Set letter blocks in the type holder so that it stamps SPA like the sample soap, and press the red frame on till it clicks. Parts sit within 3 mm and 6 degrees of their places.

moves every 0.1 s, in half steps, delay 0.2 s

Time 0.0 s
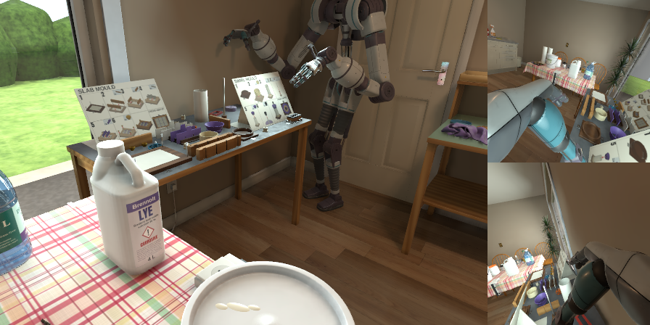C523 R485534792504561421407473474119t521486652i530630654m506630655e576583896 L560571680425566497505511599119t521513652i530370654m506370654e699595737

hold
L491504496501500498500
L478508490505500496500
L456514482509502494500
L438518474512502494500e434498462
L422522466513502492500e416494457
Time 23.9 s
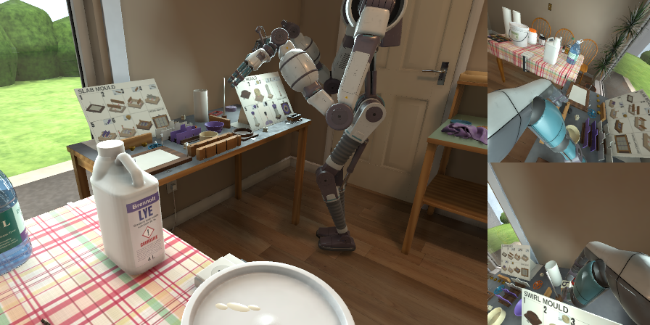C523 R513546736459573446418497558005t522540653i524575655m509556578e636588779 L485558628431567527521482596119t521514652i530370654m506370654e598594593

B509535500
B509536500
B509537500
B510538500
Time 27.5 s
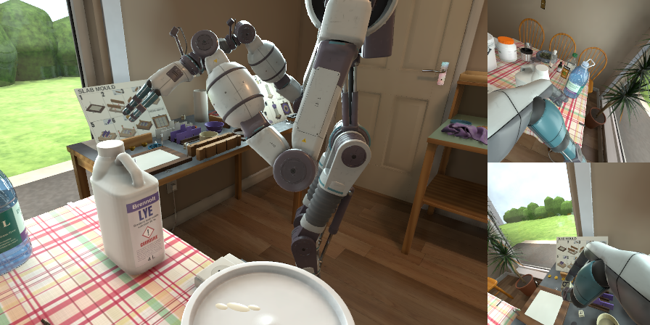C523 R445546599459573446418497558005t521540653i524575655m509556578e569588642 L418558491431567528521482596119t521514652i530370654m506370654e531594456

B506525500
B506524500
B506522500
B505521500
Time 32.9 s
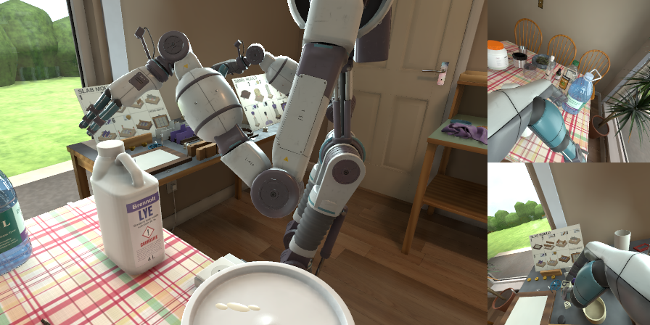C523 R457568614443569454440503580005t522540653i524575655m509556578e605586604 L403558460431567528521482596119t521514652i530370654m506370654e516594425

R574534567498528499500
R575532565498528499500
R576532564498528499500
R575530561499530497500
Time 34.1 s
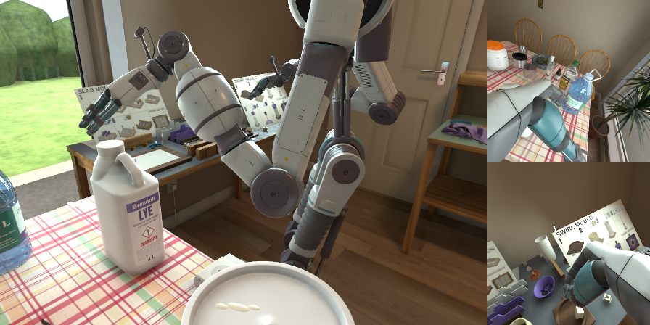C523 R507587658428569493498508600000t523546651i525569653m509556578e641576574 L403558460431567528521482596119t521514652i530370654m506370654e516594425

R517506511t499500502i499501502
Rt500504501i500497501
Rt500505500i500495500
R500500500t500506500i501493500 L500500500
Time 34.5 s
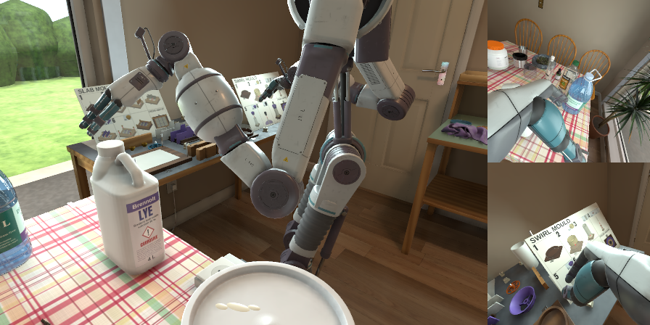C523 R518590666429571502511509599000t521543653i524573655m509554593e646572573 L403558460431567528521482596119t521514652i530370654m506370654e516595425

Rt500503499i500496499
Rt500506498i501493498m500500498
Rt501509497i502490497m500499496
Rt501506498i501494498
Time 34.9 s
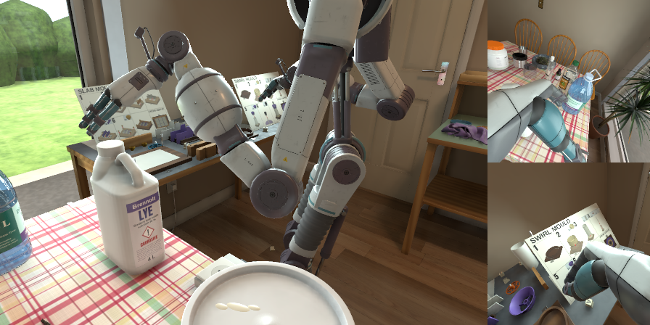C523 R518590666429571502512508599000t521549654i525567655m509555593e646572573 L403558460431567527521482596119t521514652i530370654m506370654e516594425

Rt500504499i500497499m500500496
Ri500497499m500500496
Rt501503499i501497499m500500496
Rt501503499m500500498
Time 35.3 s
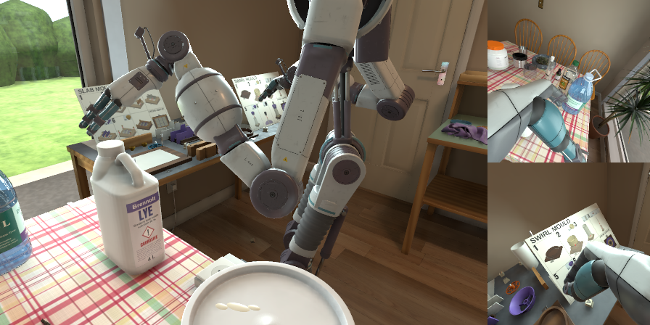C523 R518590666430571502512508599000t521550653i525566655m509554589e646572573 L403558460431567527521482596119t521514652i530370654m506370654e516594425

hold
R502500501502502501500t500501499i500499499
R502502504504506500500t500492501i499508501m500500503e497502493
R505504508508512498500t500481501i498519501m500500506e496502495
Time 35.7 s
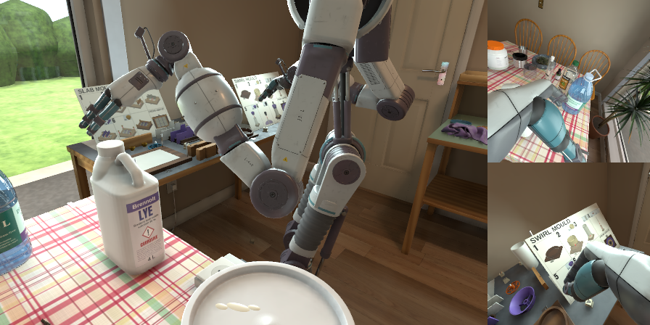C523 R518590666430571502512508599000t521550653i525566655m509554585e646572573 L403558460431567527521482596119t521514652i530370654m506370654e516594425

R506506513512518496500t500478500i497522500m500500507e489510491
R506508520515522495500e478520486
R507510530516528493500e465530488
R507512542514532492500e457532504
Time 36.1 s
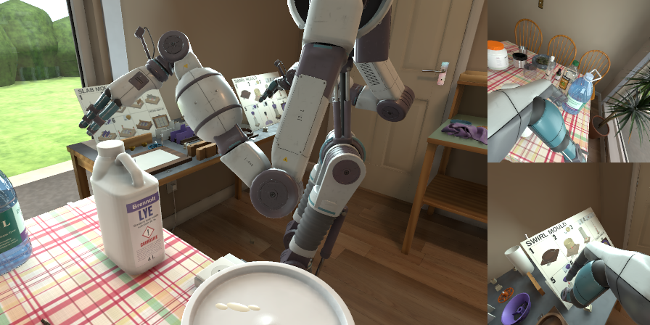C523 R519591668431571512520503598015t521534654i523583656m509554591e645573571 L403557460431567527521482596119t521514652i530370654m506370654e516594425

R504512550511534493500e459526529
R503512556506536494500e454524547
R501506559500536496500e431538539
R498502556498536496500e414546529
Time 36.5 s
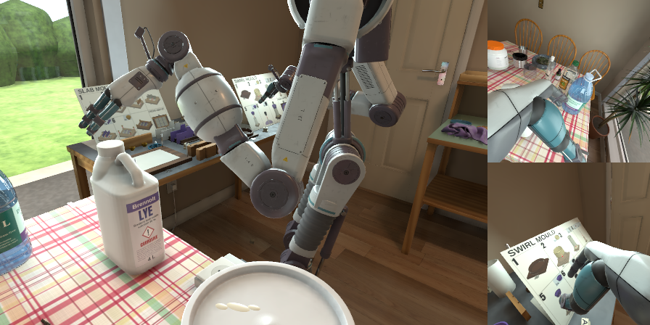C523 R521593678440572534541491591025t521526653i522590655m509554593e638579572 L403558460431567527521482596119t521514652i530370654m506370654e516594425

R499500547496536495500e410546524
R499498535495538497500e409542521
R501496524495538497500
R499492516495536497500
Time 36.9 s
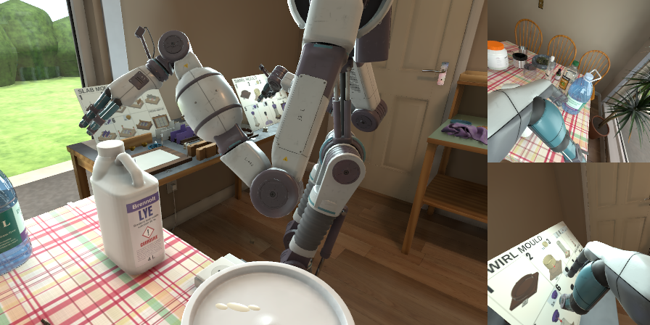C523 R522594690452574548563491577026t521526653i522590655m509554593e622587579 L403557460431567527521482596119t521514652i530370654m506370654e515594425

R500496507492536497500
R500496500492538497500e416522514
R499494494494538499500
R500498488494536499500
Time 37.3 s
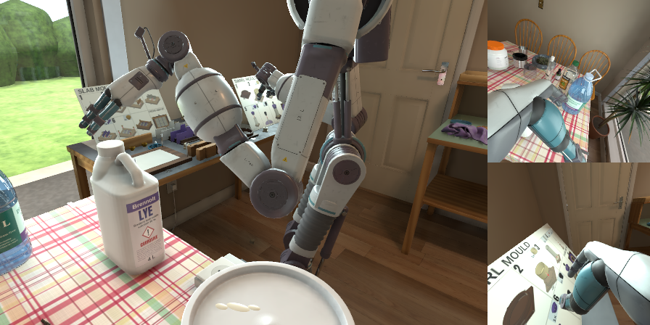C523 R523593694467577555581493558026t521526653i522590655m509554593e603594581 L403558460431567527521482596119t521514652i530370654m506370654e515595425

R500502481492536497500
R497502475493538500500
R494506468493536500500e413514481
R494514461493536500500e420512474
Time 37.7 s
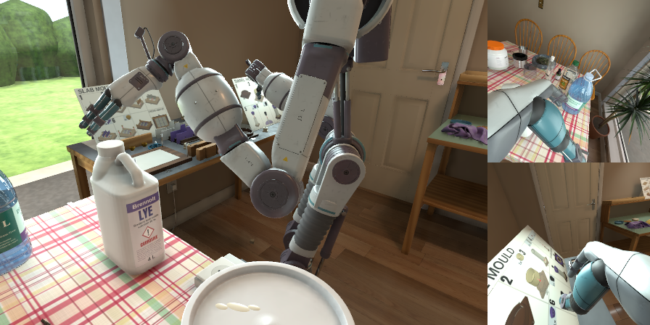C523 R524593691483579559594495534026t521526653i522590655m509554593e586598582 L403558460431567527521482596119t521514652i530370654m506370654e516594425

R493520451494538501500
R492528445496538502500e424508452
R491540443495536504500e411506428
R489552442498536503500e410502418
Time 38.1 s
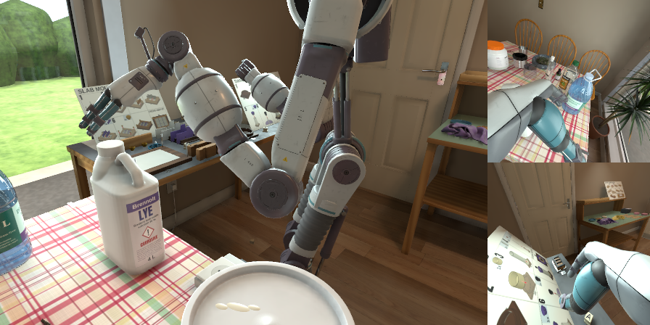C523 R523595683498581558600497508026t521526653i522590655m509554593e570600577 L403558460431567527521482596119t521514652i530370654m506370654e516594425

R489568442496536502500e418496423
R492580453497534501500e435494441
R493580470497530501500e453492466
R496570483497522501500e470494484
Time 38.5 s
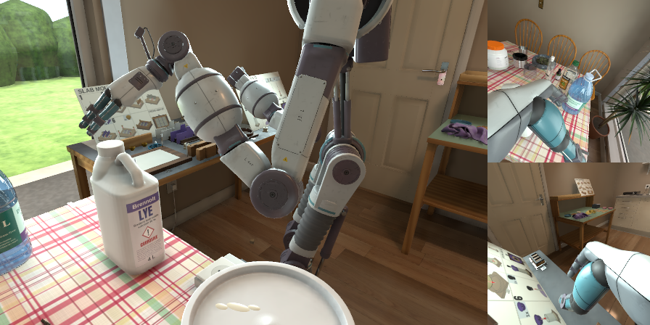C523 R522606670511583555598500481026t521526653i522590655m509554593e552601560 L403558460431567527521482596119t521514652i530370654m506370654e516594425

R498548492497514501500e482496496
R500530496497508501500e491500499
hold
R500502500
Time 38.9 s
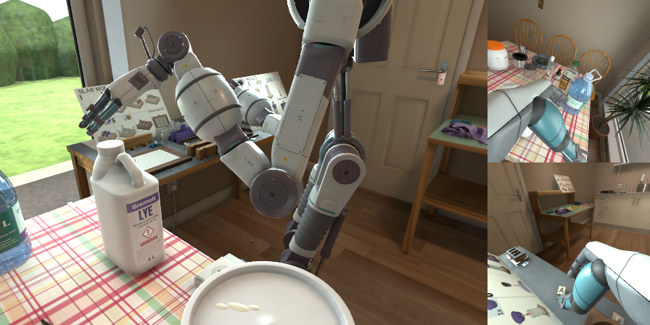C523 R521621665520583552594500465026t521526653i522590655m509554593e545600555 L403558460431567527521482596119t521514652i530370654m506370654e516594425

hold
hold
R502502501
R503504502e511502505
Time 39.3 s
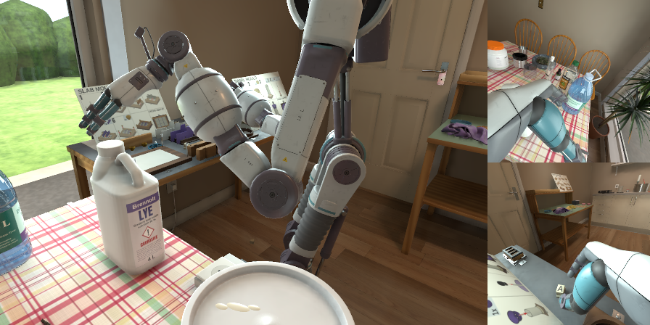C523 R521622665520584551593500463026t521526653i522590655m509554593e544600555 L403558460431567528521482596119t521514652i530370654m506370654e515595425

R505508503500498500500e518502509
R506508506e519502507
R504508505500498500500e516504508
R504508505500498500500e516504508
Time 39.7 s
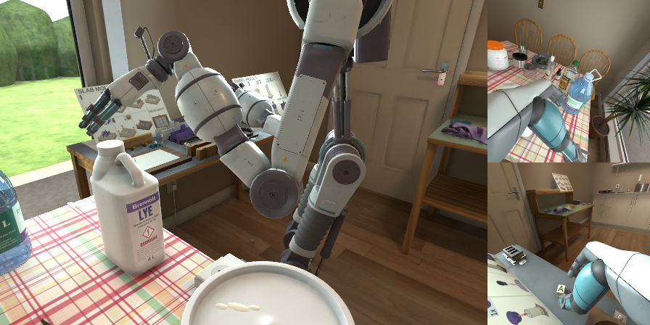C523 R522623666520584551593500464026t521526653i522590655m509554593e546600556 L403557460431567528521482596119t521514652i530370654m506370654e516594425

R504508505500498500500e515502507
R501506506e512500507
R502510504e511502505
R502510504e511502505
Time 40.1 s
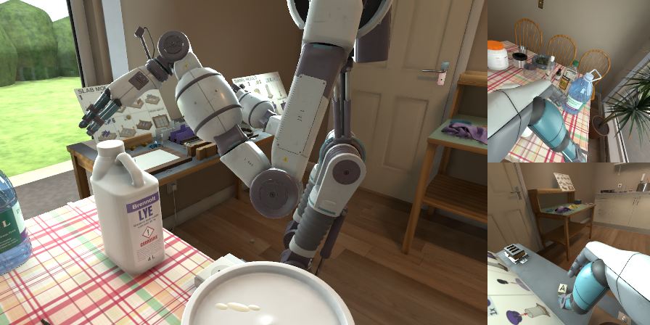C523 R522625667519584551594500465026t521526653i522590655m509554593e550601558 L403557460431567528521482596119t521514652i530370654m506370654e516594425

R502510504e508502505
R501508506e508500505
R502510504e510502506
R500508504e507502507
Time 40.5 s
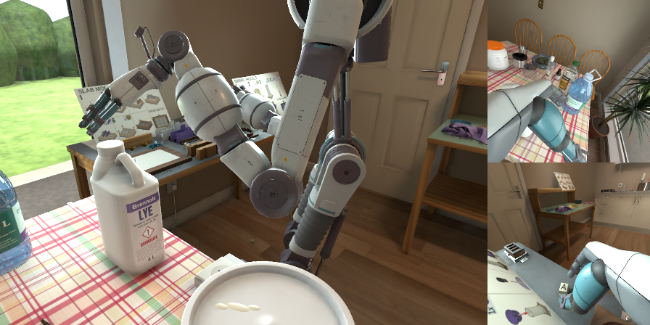C523 R523627668519584551594500465026t521526653i522590655m509554593e552601560 L403557460431567528521482596119t521514652i530370654m506370654e516594425

R502510504e508502505
R501508503e508500505
R501510503
R502512501
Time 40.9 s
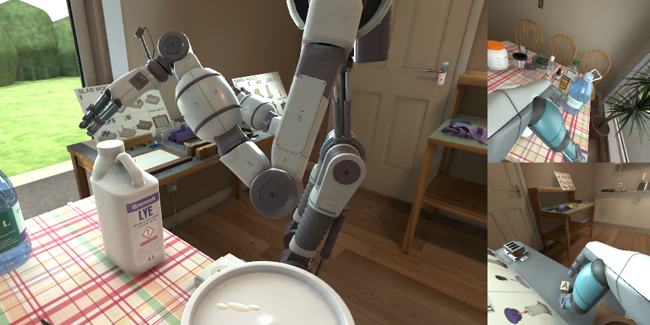C523 R523629669519584551594500465026t521526653i522590655m509554593e553601561 L403558460431567528521482596119t521514652i530370654m506370654e516595425

R500510500
R500510500
R500510500
R501510498
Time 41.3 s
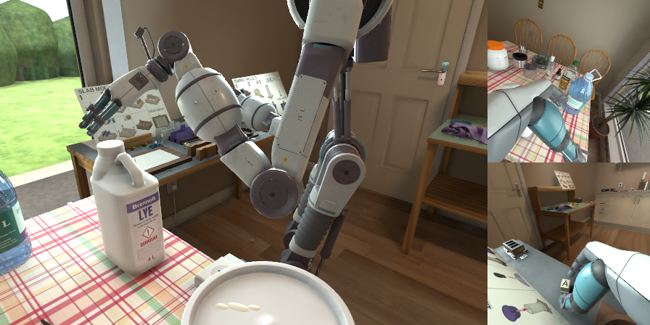C523 R523631669519584551594500465026t521526653i522590655m509554593e554601562 L403558460431567527521482596119t521514652i530370654m506370654e516594425

R500500500
Rt499501501
Ri500499500
hold
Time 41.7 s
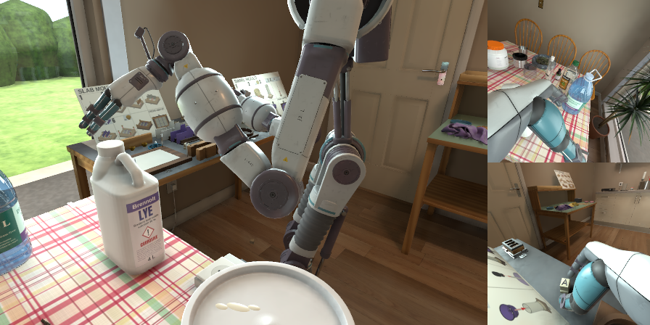C523 R523632669519584551594500465026t522526653i522590655m509554593e554601561 L403558460431567528521482596119t521514652i530370654m506370654e516594425

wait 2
R500494500
R500488500
R500488500
hold
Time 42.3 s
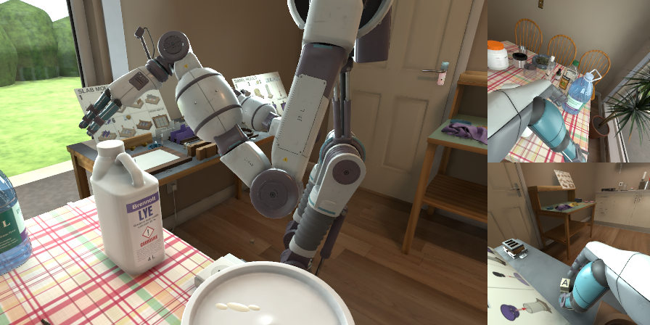C523 R523632669519584551594500465024t521527654i522589655m509554593e554601561 L403558460431567527521482596119t521514652i530370654m506370654e516594425

hold
hold
R499500502t500505500i500496500
R495500504t500506500i500494500
Rt500506500i500494500
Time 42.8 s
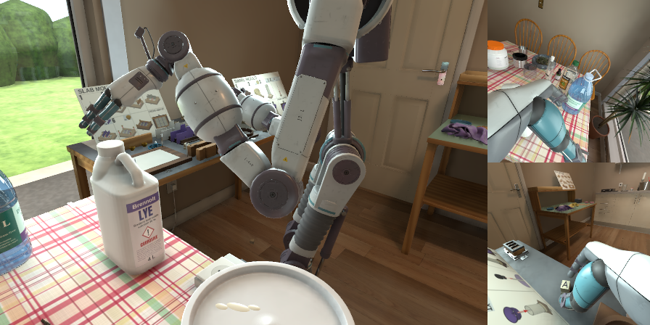C523 R523630669519584551594500465024t521527654i522589655m509554593e554601562 L403558460431567527521482596119t521514652i530370654m506370654e516594425

Rt500506500i501494500
Rt500505500i501494500
Rt500505500i501494500
Rt500506500i501494500
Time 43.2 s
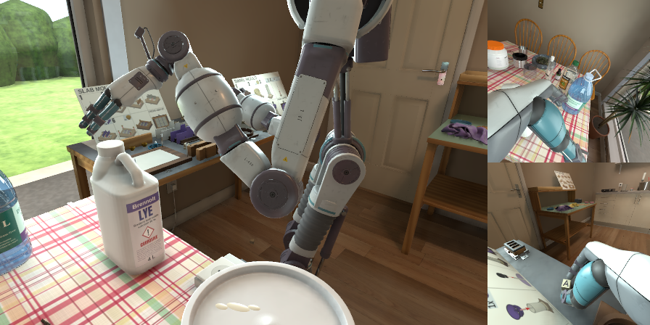C523 R523630669519584551594500465012t521535654i523581655m509554593e553601562 L403558460431567527521482596119t521514652i530370654m506370654e516594425

Rt500506500i501494500
Rt500503499i500497499
Rt500506498i500494498m500500497
Rt501509497i501491497m500499496
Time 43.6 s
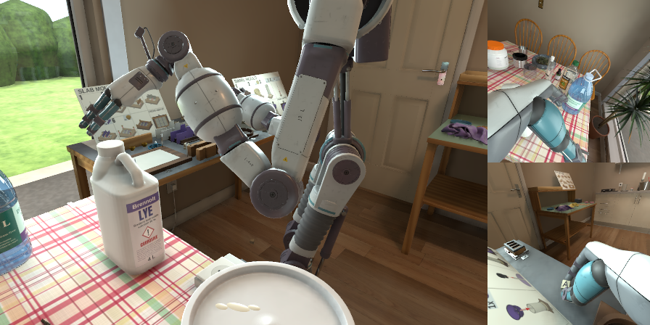C523 R523630669519584551594500465006t521539654i524577656m509554593e553601562 L403558460431567527521482596119t521514652i530370654m506370654e516594425

Rm500500496
Rt501510497i502490497m500500496
Rm500500496
Rm500500496
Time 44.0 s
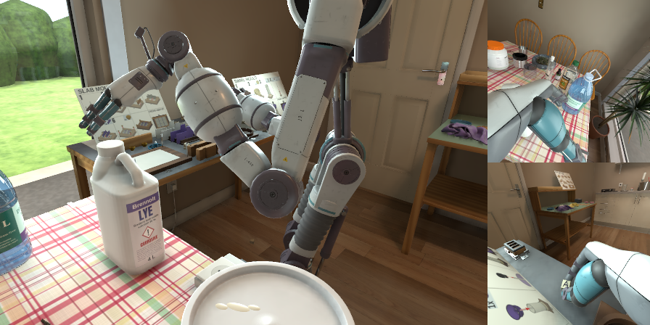C523 R523630669519584551594500465005t521540653i524576655m509554589e553601562 L403558460431567527521482596119t521514652i530370654m506370654e516594425

R501488503500498500500
R504472505500494500500m500500496
R507462511499488502500
R512458522499482502500m500500496e512502500
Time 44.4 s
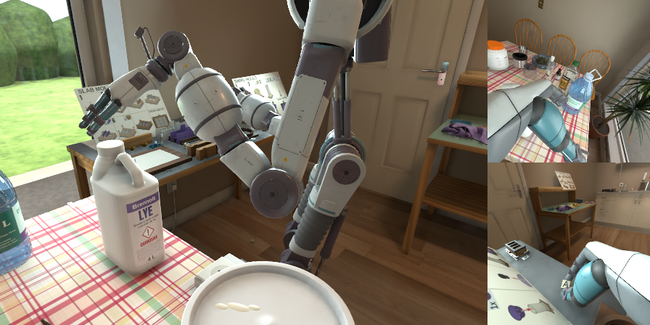C523 R523628670518584552594500467005t521540653i524576655m509554584e553601562 L403558460431567527521482596119t521514652i530370654m506370654e516594425

R517458534499476502500e514502497
R520460540498468503500m500501498e526502500
R524464545498464503500
R528470546498464503500
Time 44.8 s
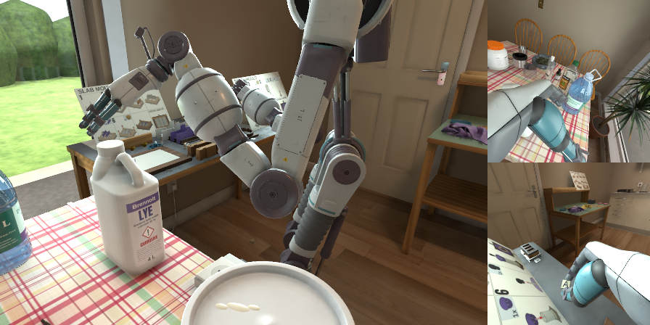C523 R525619675509585552598501482005t521540653i524576655m509554580e556601563 L403558460431567528521482596119t521514652i530370654m506370654e516595425

R527474547498464503500e574500529
R527474547498462503500e589496539
R529476548498462503500e587492538
R529478548496462502500e577490531
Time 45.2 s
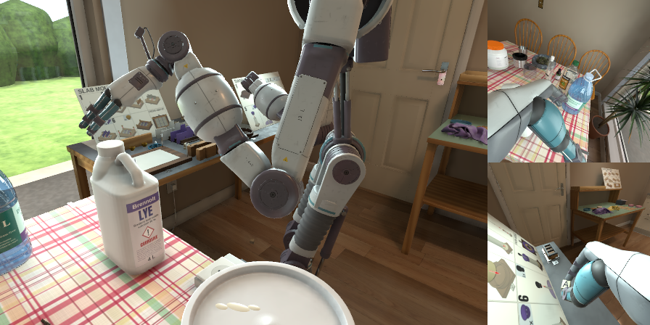C523 R529614684495586551600503505005t521540653i524576655m509555579e568602567 L403558460431567528521482596119t521514652i530370654m506370654e516594425

R529478548496462502500e573488531
R530478547496462502500e573486531
R531480548496462502500e574482532
R535478550495462504500e573478534
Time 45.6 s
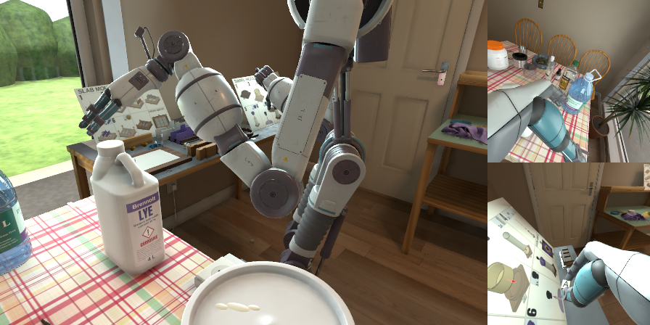C523 R535609695480587545594505533005t521540653i524576655m509555579e585599575 L403557460431567528521482596119t521514652i530370654m506370654e516594425

R538478549495464504500e575474535
R541476547498464503500e576470533
R543474545498462503500e577466531
R545474545495462504500e577462531
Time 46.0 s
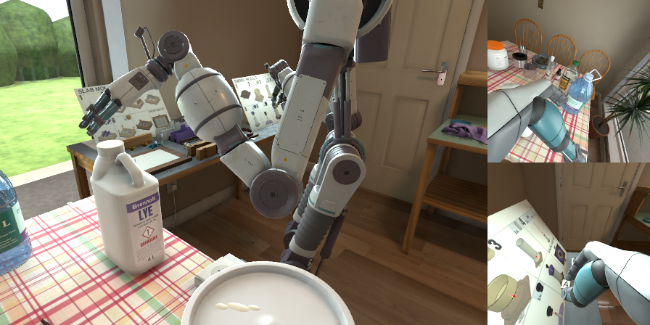C523 R542604706466588532580509560005t521540653i524576655m509555579e600595583 L403558460431567528521482596119t521514652i530370654m506370654e516595425

R547476541498462503500e575460528
R549480535498464503500e576458521
R547484527501464503500
R542486524502462504500
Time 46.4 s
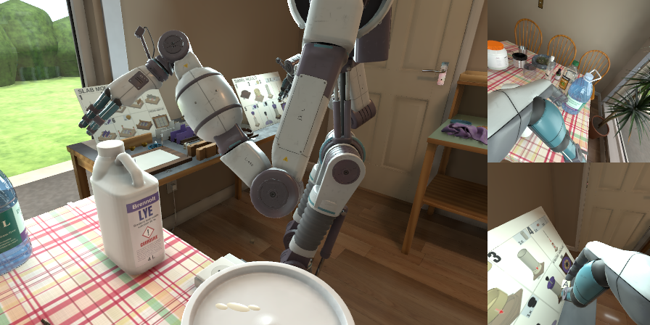C523 R550599714458588521562511578005t521540653i524576655m509555579e616587591 L403557460431567528521482596119t521514652i530370654m506370654e516594425

R539494520502462504500
R537500516502464504500t503509498i501491498m500501500
R532504513505464503500
R530506512505464503500
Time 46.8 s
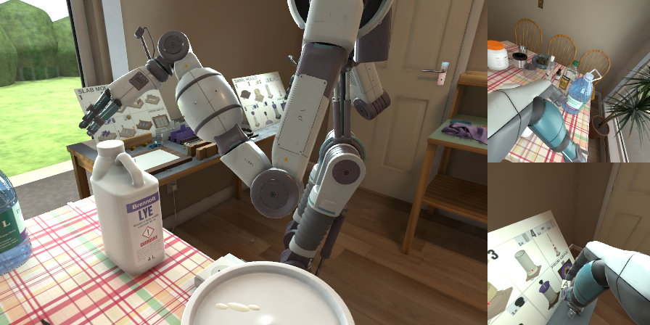C523 R560596719452588507534511593005t521540653i524576655m509555579e631578594 L403558460431567528521482596119t521514652i530370654m506370654e516594425

R528508512504464505500
R526510511504464505500
R524512510504464505500
R524512510504464505500t500509498
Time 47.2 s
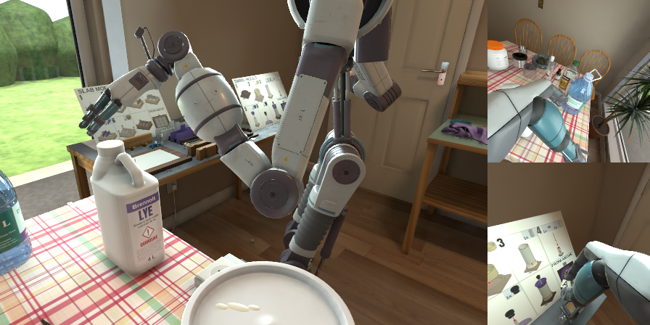C523 R566598721450587496507509599006t523540653i524576655m509556579e641569596 L403558460431567528521482596119t521514652i530370654m506370654e516594425

R524514510504464505500
R521514511502464504500
R521516511502464504500
R520516513502464504500
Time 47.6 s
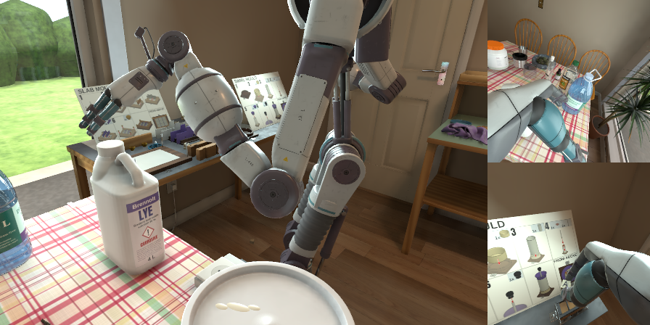C523 R570600723450586486482505598006t522540654i524576655m509556579e647562600 L403558460431567528521482596119t521514652i530370654m506370654e516594425

R520516513502464504500
R519516514502464504500
R518518516501464503500
R518518516501462503500
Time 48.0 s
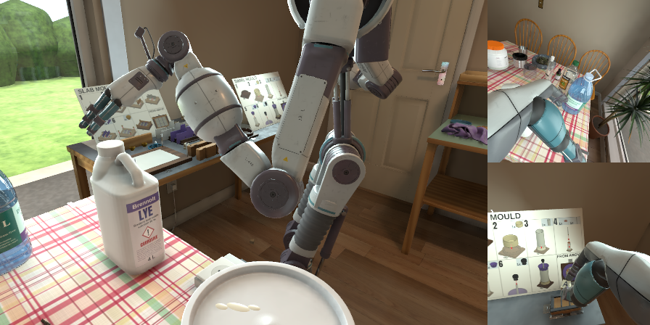C523 R575603725454585473453502588006t522540654i524576655m509556579e646558608 L403558460431567528521482596119t521514652i530370654m506370654e516594425

R519516519501466503500
R517516518499470502500
R512512515500476500500
R510508511501484498500
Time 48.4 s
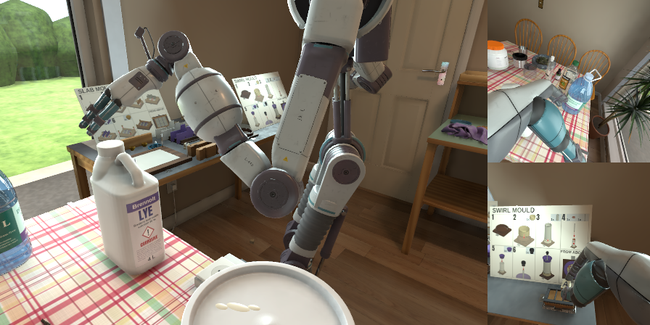C523 R579607728460584463431500573006t522540654i524576655m509556579e639555621 L403558460431567528521482596119t521514652i530370654m506370654e516594425

R506504506
hold
hold
R491502492
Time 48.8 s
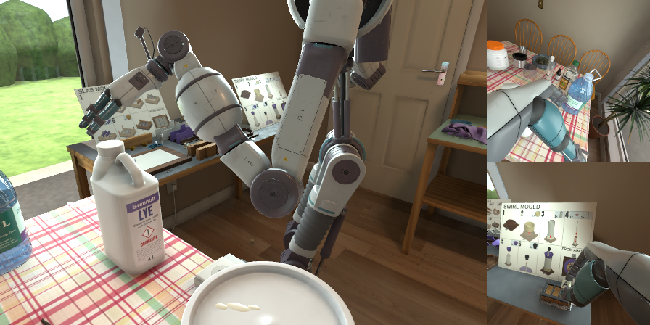C523 R581609730464584459424499566006t522540654i524576655m509556579e635552628 L403558460431567527521482596119t521514652i530370654m506370654e516594425

R480506483500504500500
R469510474498506499500
R462512467498508499500
R460516466500508500500
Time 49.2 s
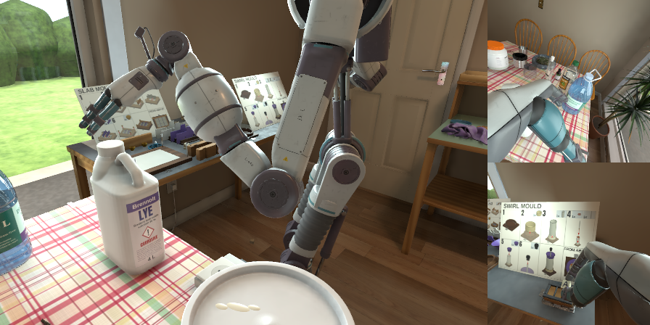C523 R578610728463584459426500567006t522540654i524576655m509556579e636553626 L403558460431567527521482596119t521514652i530370654m506370654e516594425

R466522467501508503500
R476524478501506503500
R486528489
R493528496
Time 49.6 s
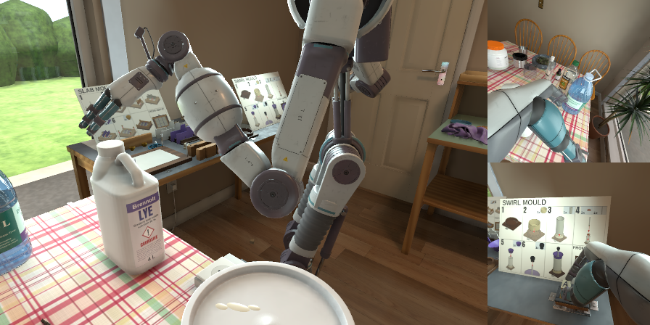C523 R570614721461584461430500571006t522540654i524576655m509556579e637559618 L403558460431567527521482596119t521514652i530370654m506370654e516594425

R497524498
R500514500
hold
hold
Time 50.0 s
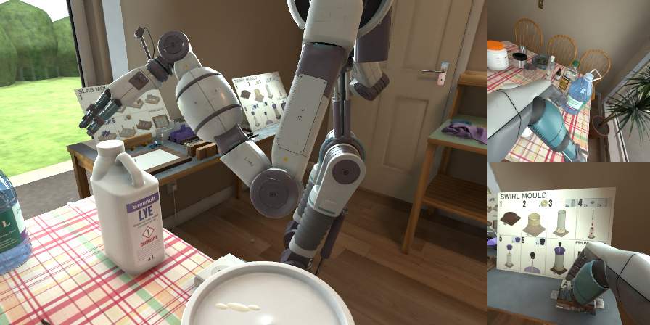C523 R568619720461584462430500571006t522540654i524576655m509556579e636562616 L403558460431567527521482596119t521514652i530370654m506370654e516594425

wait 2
R500502500
R500504500
R501506498
R500506500
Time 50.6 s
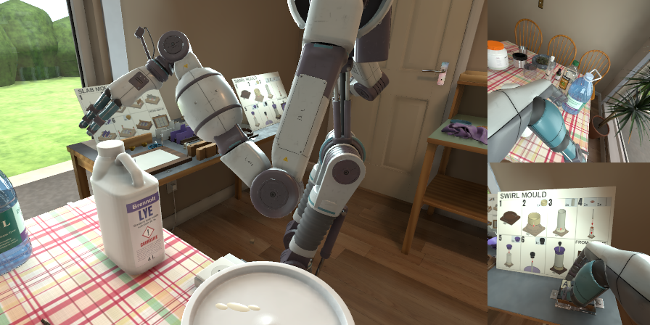C523 R569619720461584462430500571006t522540654i524576655m509556579e635562616 L403558460431567527521482596119t521514652i530370654m506370654e516594425

R500508500
R500506500
R500506500
R500508500
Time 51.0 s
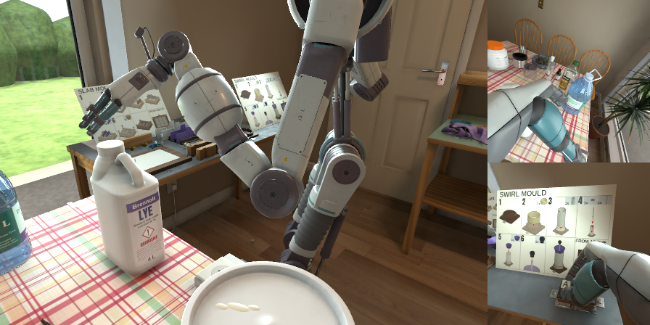C523 R569620720461584462430500571006t522540654i524576655m509556579e635562616 L403558460431567527521482596119t521514652i530370654m506370654e516594425

hold
hold
hold
R501506498
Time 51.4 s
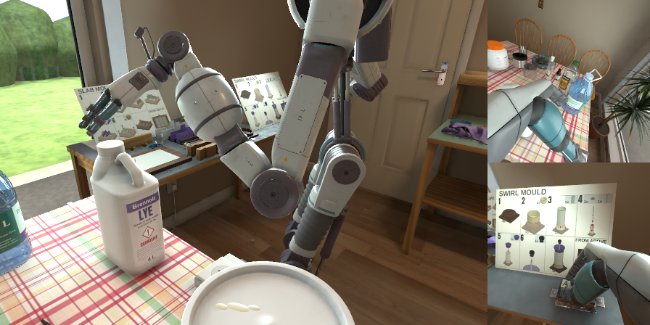C523 R568621720461584462430500571006t523540653i524577655m509556579e634562616 L403558460431567528521482596119t521514652i530370654m506370654e516594425

hold
hold
R501506498
hold
hold
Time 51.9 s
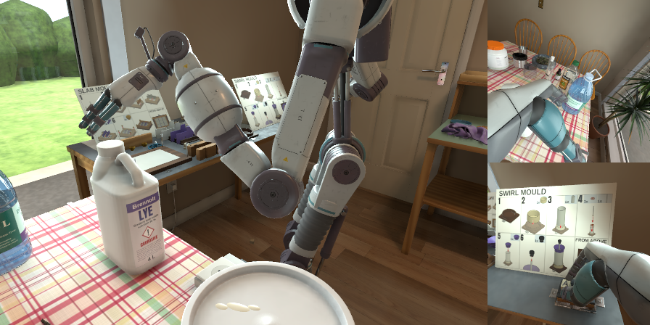C523 R569621720461584462430500571006t523540653i524577656m509556579e634563616 L403558460431567528521482596119t521514652i530370654m506370654e516594425

Rt499508498i501489497
R500506500
R499506502
hold
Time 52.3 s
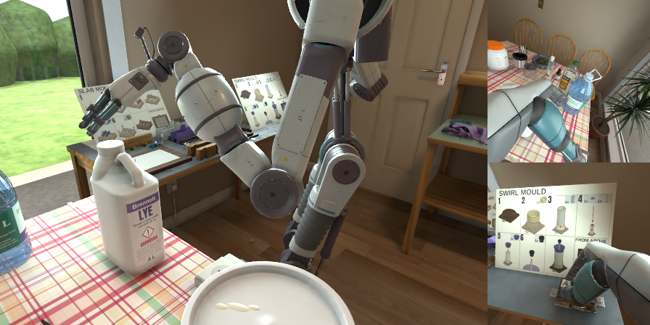C523 R569621720461584462430500571006t523540653i524577655m509556579e634563616 L403558460431567528521482596119t521514652i530370654m506370654e516594425

R500508500
hold
R500506500
hold
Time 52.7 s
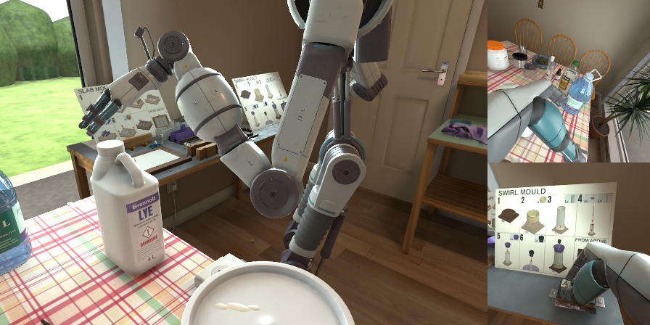C523 R568622720461584462430500571006t523540653i523577655m509556579e634563617 L403558460431567528521482596119t521514652i530370654m506370654e516594425

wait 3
R500508500
hold
R501506498t498508498
hold
